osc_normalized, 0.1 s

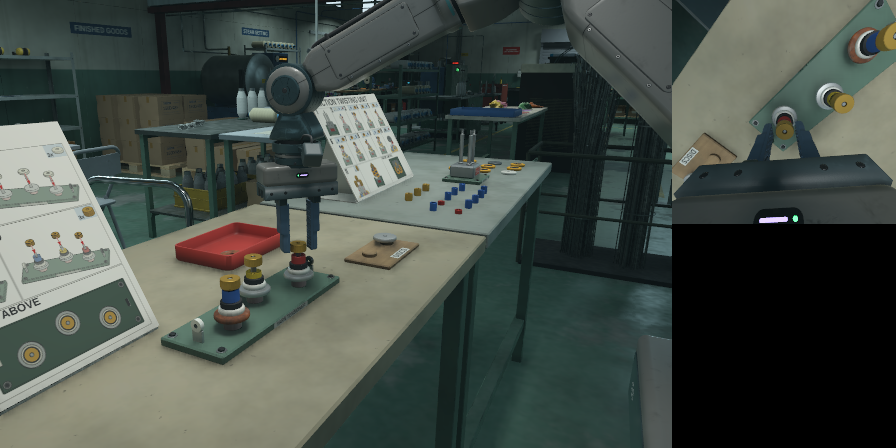R 628 -108 82, -1 0 -100, 65 76 0, 32. Base. Camera 232 543 326, 44 -86 -27, -89 -46 0

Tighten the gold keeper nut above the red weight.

[0.001, 0.001, 0.002, 0.009, 0.000, 0.307, 0.43, 0.000, 0.000, 0.000]
